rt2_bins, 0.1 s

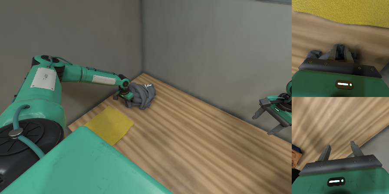R 641 -196 1052, 0 -1 -100, 67 74 0, 67. L 547 496 814, -1 -10 -100, 7 99 -10, 25. Base. Head 34 46. Camera 122 47 1520, 57 39 -72, 56 -83 0

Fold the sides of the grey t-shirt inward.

0 128 128 128 128 128 128 100 128 127 128 126 128 128 203 128 128 128 128 128
